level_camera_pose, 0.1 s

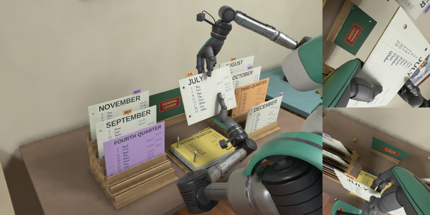R 176 381 960, 3 81 -58, -48 52 71, 10, tips 14 34 124, 24 59 125, 5 59 125, -10 40 59, -22 41 54. L 228 468 951, -6 -88 48, 62 -41 -67, 0, tips 16 -40 124, 22 -54 125, 6 -52 126, -12 -49 121, -27 -49 110. Base. Camera 738, 1 48 88, 100 -2 0
R544595490503581442452552571010t500500500i500500500m500500500r500500500l500500500 L557617488494412548562459433000t500500500i500500500m500500500r500500500l500500500 B500500500

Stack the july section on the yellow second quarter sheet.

R544593492503581442452552571012i500501500m501501500r500500505l500500502 Lt502470485i498517492m499511494r501503498l500499500
